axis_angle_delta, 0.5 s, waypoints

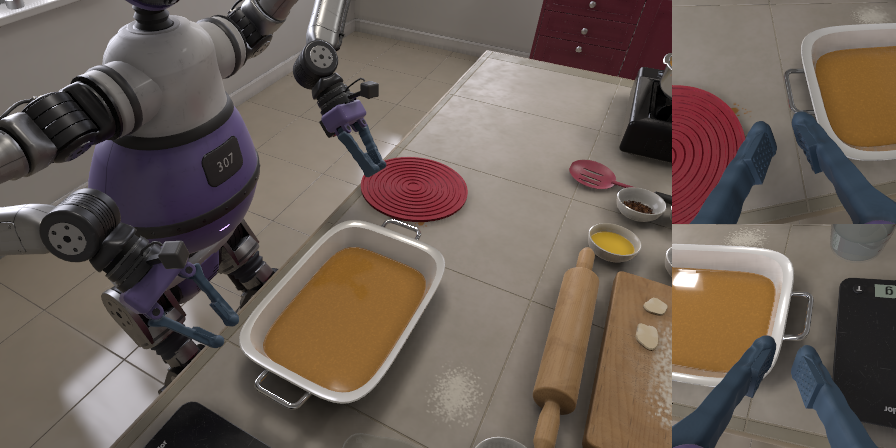R 514 -403 136, 70 20 -69, -1 -96 -30, 16. L 516 23 141, 70 -19 -69, 2 -96 29, 16. Camera 863 -692 675, -39 65 -65, 86 51 0

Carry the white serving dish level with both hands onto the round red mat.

right position: 1.2 -2.3 -2.0; rotation: 0.27 -0.95 -0.18 5.6
left position: 0.9 -1.3 -2.5; rotation: -0.36 -0.93 0.12 6.0
